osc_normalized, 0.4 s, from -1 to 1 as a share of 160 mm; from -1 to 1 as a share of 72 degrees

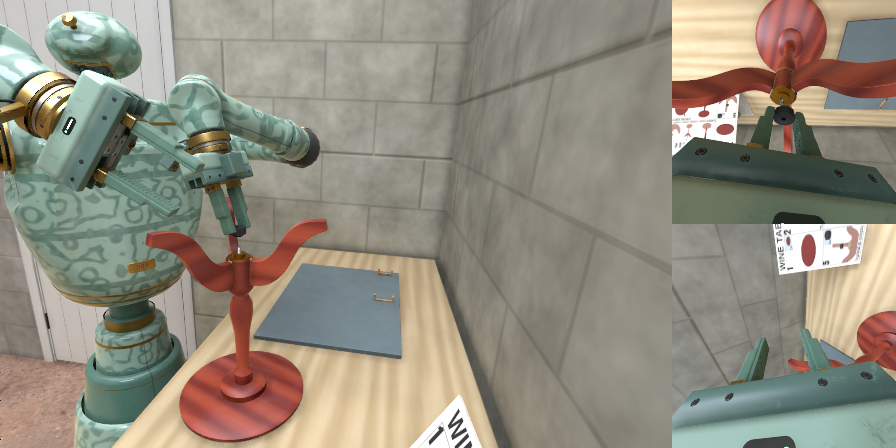R 618 -94 436, 63 57 -52, -33 -41 -85, 46. L 488 51 336, 33 11 -94, -31 95 0, 27. Base. Camera 993 -247 505, -65 71 -27, 73 69 4

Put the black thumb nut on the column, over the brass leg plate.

[0.000, 0.000, 0.000, 0.000, 0.000, 0.000, 0.17, 0.006, -0.021, -0.022, 0.000, 0.000, 0.000, 0.69, 0.000, 0.000, 0.000]
